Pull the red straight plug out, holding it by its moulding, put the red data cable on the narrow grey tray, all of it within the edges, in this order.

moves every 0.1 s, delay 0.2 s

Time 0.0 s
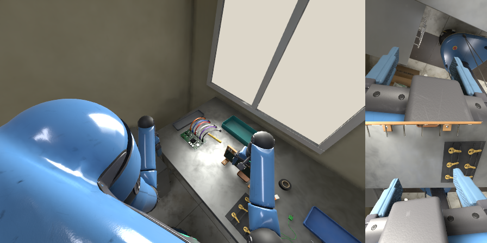C547 R572675335500600500576500435094e557640260 L455693373500600500576500435094e463655296

hold
B502503498
B508512491
B515525483
B522536476
B527543471
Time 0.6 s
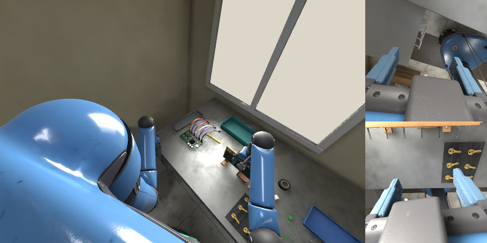C547 R571675336500600501576501435094e556640263 L454692375500600501576501435094e462655299

B531548467
B532550466
B531548466
B527543469
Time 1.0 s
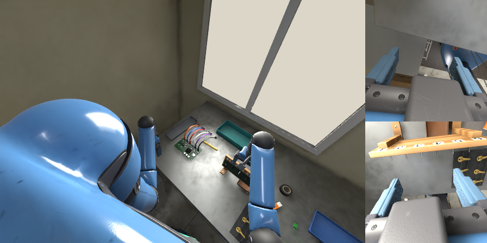C548 R572675334500600500576500435094e558640259 L455693373500600500576500435094e463655295

B523536474
B517526481
B509515490
hold
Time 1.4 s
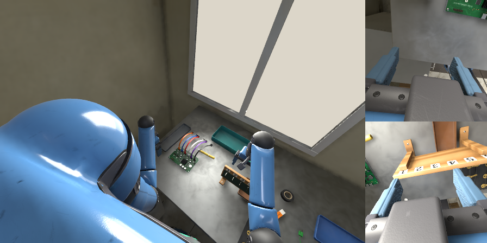C548 R572675334500600500576500435094e557640259 L455693372500600500576500435094e463655295

hold
hold
hold
hold
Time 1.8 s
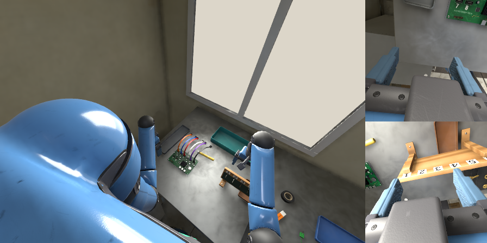C547 R572675335500600500576500435094e557640261 L455693374500600500576500435094e463655297

hold
hold
hold
hold
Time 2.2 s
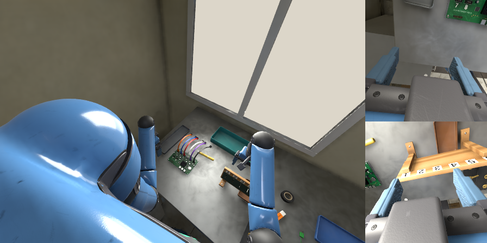C548 R572675334500600500576500435094e557640259 L455693373500600500576500435094e463655295

hold
L510500501503500497480
L520503503506500495461
L529505504510499492500
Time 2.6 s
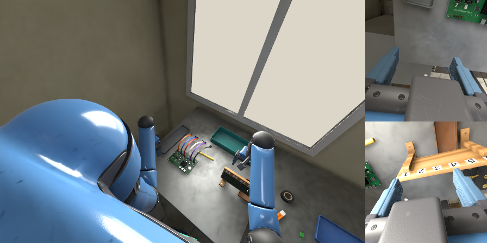C547 R572675335500600500576500435094e557640260 L456693374502600502576500435094e463655296

L536505505513499490460
R500499499 L538506503514499489460
L539507503514500488460
L538509503515500488460
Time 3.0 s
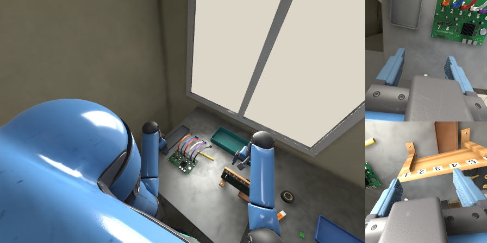C547 R572675335500600500576500435094e557640260 L471695375515597519577501436060e464656286

L536512504515499487471
L535517504515499487500
L532521503514499488500
L527526503513499489500
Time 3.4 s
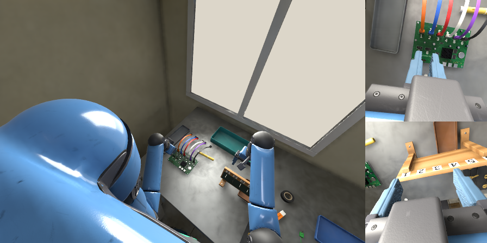C547 R572675335500600500576500435094e557640260 L487701377532586540578500437016e464657274

L521529503511500491500
L513527503507500495500
L507522504
L504514504
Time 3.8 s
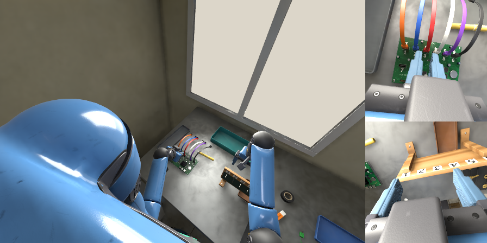C547 R572675335500600500576500435094e557640260 L497713378541575552578500438016e464656270

L502507503
L501502501
hold
hold
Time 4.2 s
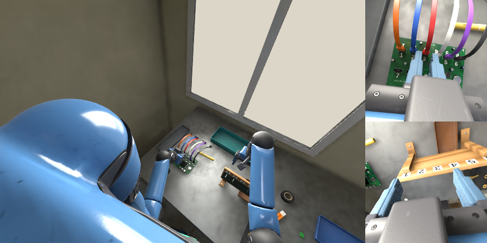C547 R572675335500600500576500435094e557640260 L498717380541574552578500438016e464656271

L500500500
hold
L501502500
L501504500
L501505501500500499500
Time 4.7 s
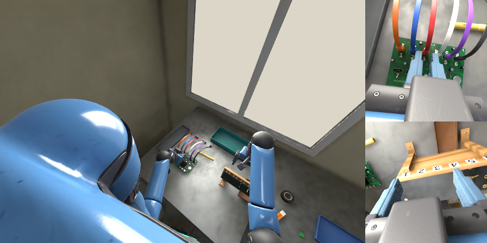C547 R572675335500600500576500435094e557640260 L498717380541574552578500438016e464656271

L501504501
L501504501
L502504502
L503504503
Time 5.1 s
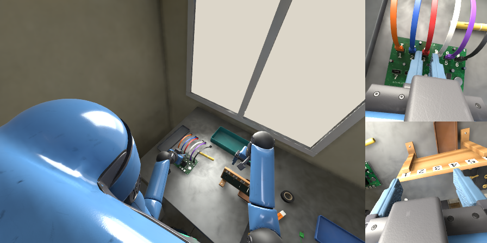C547 R572675335500600500576500435094e557640260 L498719380542574552578500438016e464656272

L502504503
L502503502
L502503502
L502504503
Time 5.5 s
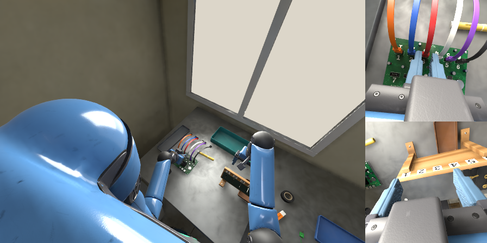C547 R572675335500600500576500435094e557640260 L499721381542574552578500438016e464657274

L502504503500500500484
L500500500
hold
L500500501
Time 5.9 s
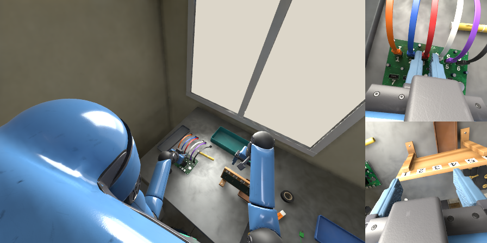C547 R572675335500600500576500435094e557640261 L500721383542574553578500438016e464657276

hold
hold
hold
hold
